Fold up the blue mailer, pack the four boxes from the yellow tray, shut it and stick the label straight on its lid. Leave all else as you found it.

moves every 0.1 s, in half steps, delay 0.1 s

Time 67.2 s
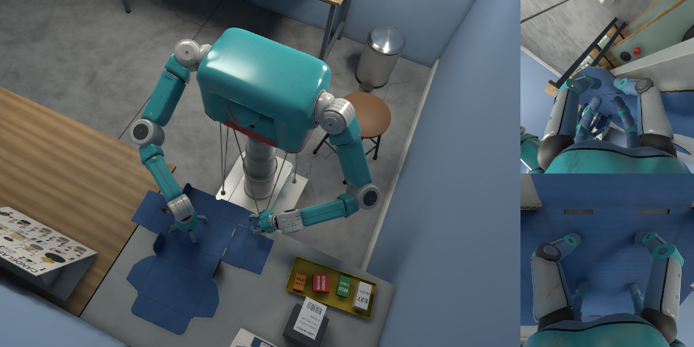C564 R438856365500600499592500538101t500446623i555500623m500560623r446500623e405793429 L501853370442578524572562470030t500522623i520500623m500479623r479500623e597820386

Rr512500501 L492466501507500515500t500499500
Ri492500502m500495501 L488454503509500520500t500497499
L479450507510500522500t500495499
Rm500494501 L479456507509500520500t500499498i507500500m500494500r494500500
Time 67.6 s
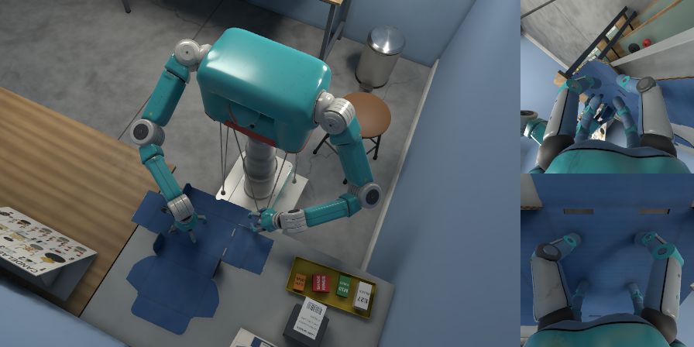C564 R438856365500600499592500538099t500445623i556500623m500558623r446500623e405793429 L500846370435571527565571473034t500527625i520500623m500479623r479500623e599820387

L496476500503500507500t500500498m500493500
Rm500493501 L517506490499500498500
Rr511500501 L523548487501500502500r497500500
Ri491500502m500493500 L511568495504500509500t500501500
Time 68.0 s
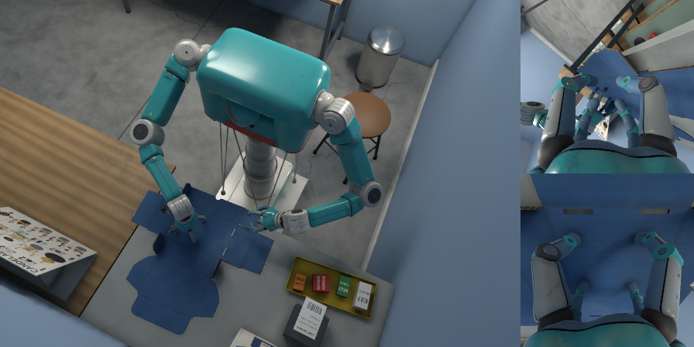C564 R438856365500600499592500538098t500445623i555500623m500557623r446500623e405792429 L501844370432567528562574475040t500526623i526500623m500473623r474500623e600820387

Rm500492501 L489544505
Rr511500502 L474504510
Rm500493501 L474478510
Rr510500502 L477464508
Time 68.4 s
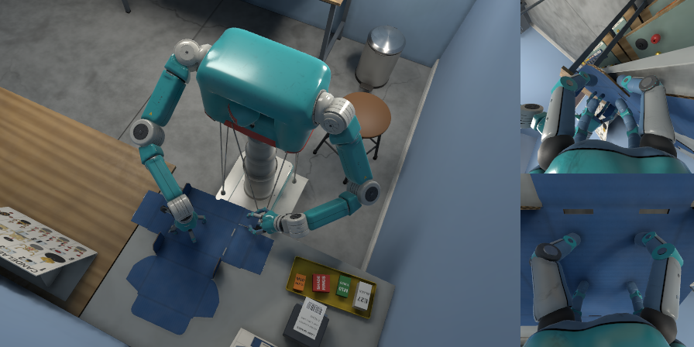C564 R438856365500600499592500538096t500445623i555500623m500555623r446500623e405792429 L499851371429564530559577476042t500527623i527500623m500472623r473500623e599823391

Ri491500502 L470450511
L456446515
Rr510500501 L444454521
R497532508i490500502 L435468525
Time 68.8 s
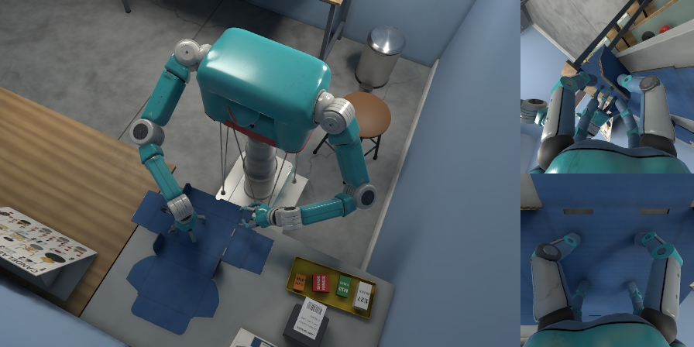C564 R438856365500600499592500538095t500445623i555500623m500554623r446500623e405793429 L492841374429564529560577476043t500528623i527500623m500472623r473500623e595822387

L429488528
Rr509500501 L429508528e437522502
L438530524
Rm500495500 L450544521
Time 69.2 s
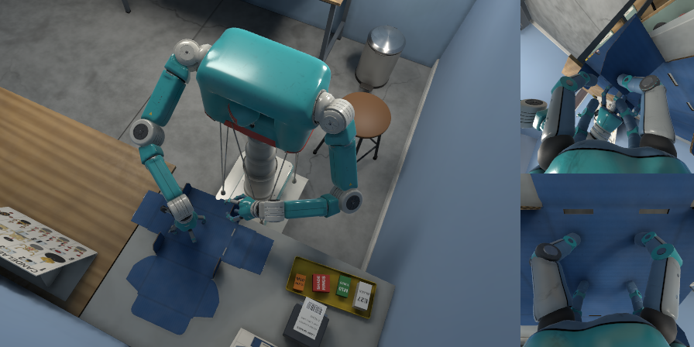C564 R438856365500600499592500538095t500445623i555500623m500554623r446500623e405792429 L477840380429564529559577476043t500528623i527500623m500472623r473500623e583825384

Ri490500501 L465552514t500499500
L479548507
L492530501500500500500
Rm500497501r508500501 L497510499
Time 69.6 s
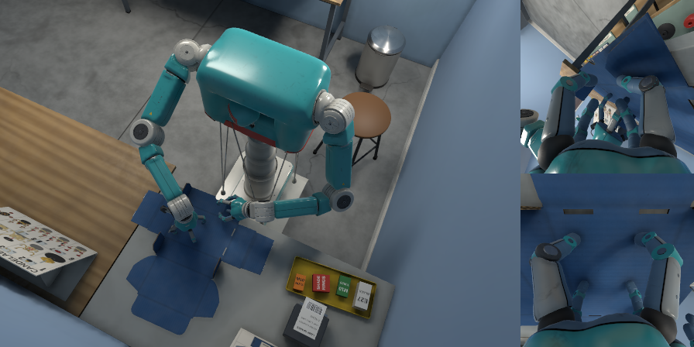C564 R438856365500600499592500538094t500445623i555500623m500553623r446500623e405792429 L471850383429564529559577476039t500525622i527500623m500472623r473500623e576829387

hold
Ri489500501m500498501 Lt500504502
L501488497t500498502i495500500m500506500r505500500
Rm500499501 L505446496
L509408496497498499500t500505501i502500500m500498500r498500500
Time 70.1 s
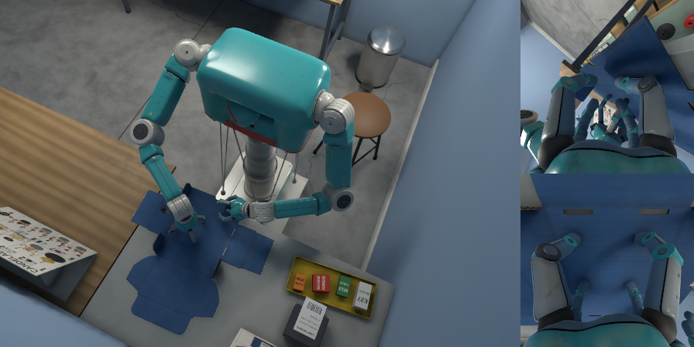C564 R438856365501600499592500538094t500445623i555500623m500553623r446500623e405793429 L471849383429564529559577476038t500524623i527500623m500473623r473500623e576829387

L510406507492494497500t500506500
Rm500500501 L509432520482488495500
Rr507500501 L504462529469478490500t500502499e484504503
Rm500501501 L501488535461470487500
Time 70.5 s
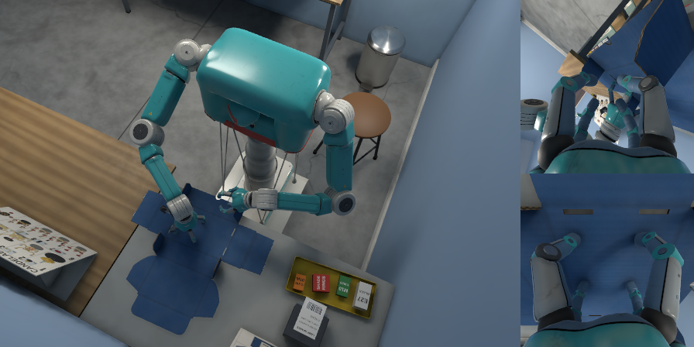C564 R438856365501600499592499538094t500445623i555500623m500553623r446500623e405793429 L473832384429567521562574473043t500528624i528500623m500472623r472500623e576825382

Ri488500502 L498500538457468487500
L500506538455468488500
Rm500502501 L499510536455466488500
L499518536459468488500
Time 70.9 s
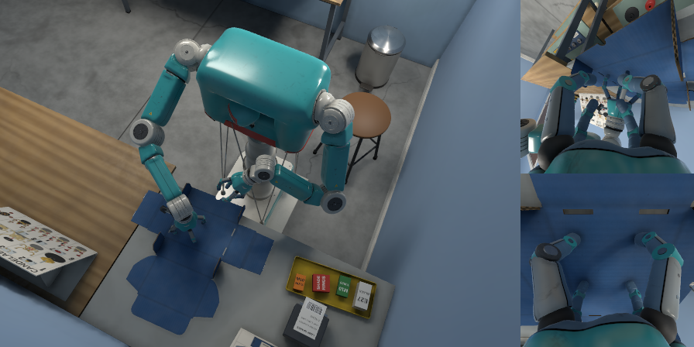C564 R438856365501600500592499538094t500445623i555500623m500553623r446500623e405792429 L473832392436575483575558469045t500529623i529500623m500471623r471500623e568828386

Rm500503500 L500538533466476489500
L501562530477484493500
Rm500504500r506500501 L504588523488492497500
Ri488500501 L501598508
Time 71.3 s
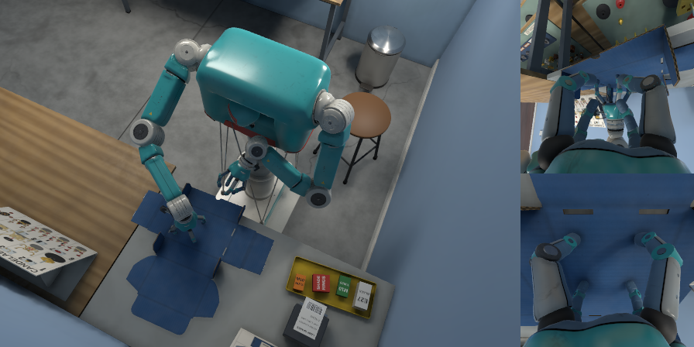C564 R438856365501600500592499538094t500445623i555500623m500553623r446500623e405792429 L474840399447571454585544471045t500529623i529500623m500471623r471500623e560833393

L494584487
Rm500505500 L488554475
L494526481
L499506492
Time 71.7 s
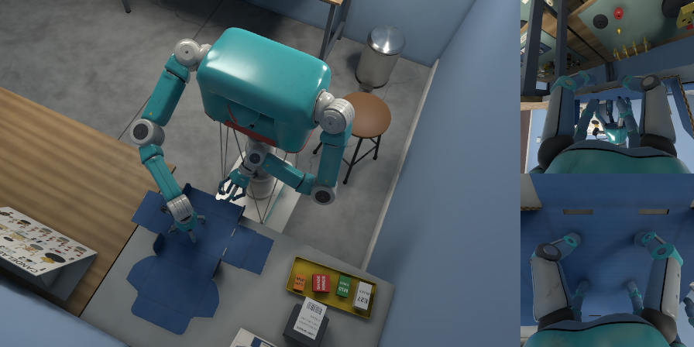C564 R438856365501600500592499538094t500445623i555500623m500553623r446500623e405792429 L473857398448571452585543471045t500529623i529500623m500471623r471500623e566835396

Rm500506500
hold
Ri488500501m500506500 L494498492
L487498471
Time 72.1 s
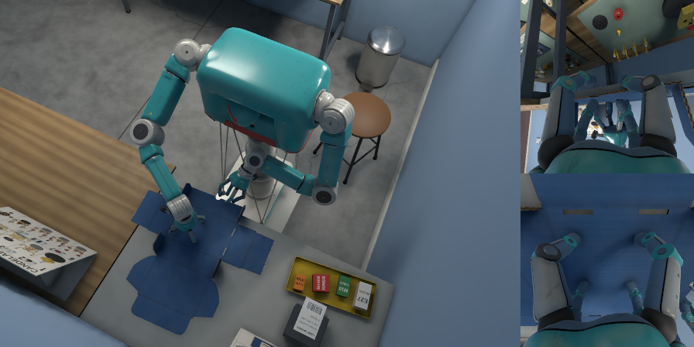C564 R438856365501600500592499538094t500445623i555500623m500553623r446500623e405792429 L473858397448571453585543471045t500529623i529500623m500471623r471500623e567834396

Rm500507500 L481494458501498502500e489488476
Rr506500502 L488490468503494503500
Rm500507500 L494480481508490507500
Ri488500501m500507500 L498474486513484509500
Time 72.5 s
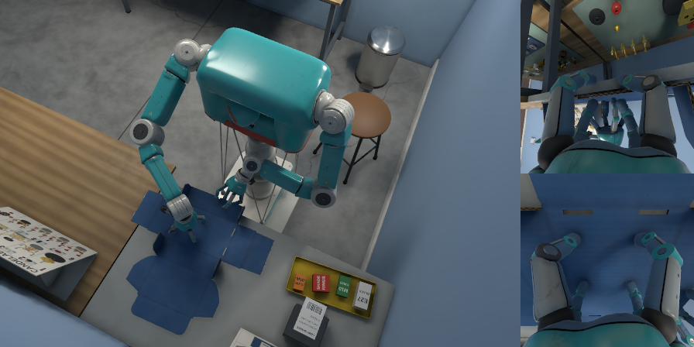C564 R438856365501600500592499538095t500445623i555500623m500554623r445500623e405793429 L470857391448571452585546474045t500529623i529500623m500471623r471500623e565833393

L498470481515480513500
Rr506500501 L494476477512482512500
L491478471511486510500
L492474468517488512500t500498500
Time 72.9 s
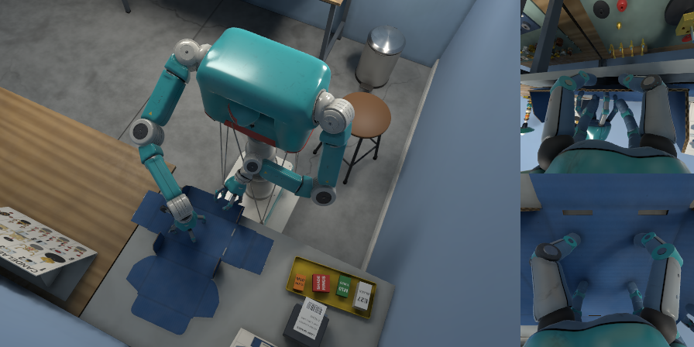C564 R438856365501600499592500538096t500446623i554500623m500555623r445500623e404793429 L470852388448571452583555490046t500530623i529500623m500471623r471500623e565834395

L495472469525488515500
L493474470529488511500t500497500
L489478470532490507500t500497500
Ri489500502 L486482469535492504500t500497500i497500499
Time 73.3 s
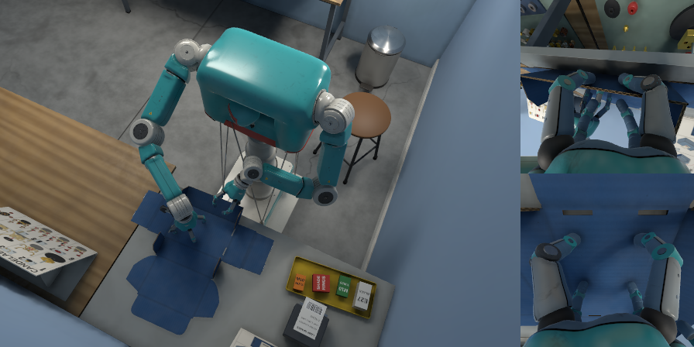C564 R438856365501600499592499538096t500446623i554500623m500555623r445500623e405793429 L469848383446574461578562509046t500530623i531500624m500471623r471500623e565834395

L485484472536492501500
Rm500504500 L484488474533494496500i496500499
L484492474533496491500t500497499i496500499
Rm500504499r507500501 L483494477533498490500
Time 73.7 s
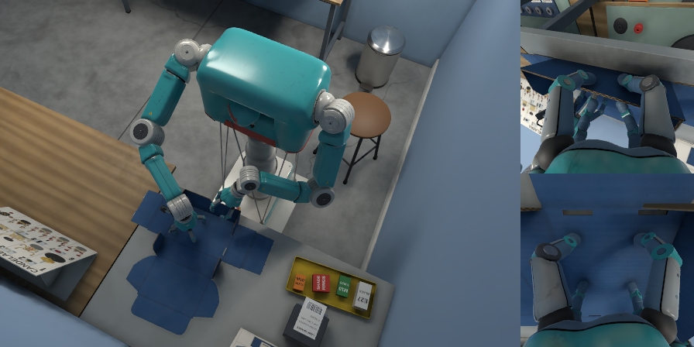C564 R438856365501600500592500538097t500446623i554500623m500556623r445500623e405793429 L467846379448583479578556527045t500529624i530500623m500471623r471500623e561833393

Rm500503499 L483496481531500486500i499500500m500507500r506500500
L485498487532502483500t500499500i501500501m500513500r512500500
Rm500499500 L487500495530504480500m500513500r512500500
Rm500497500 L489500501528504479500m500513500r513500500
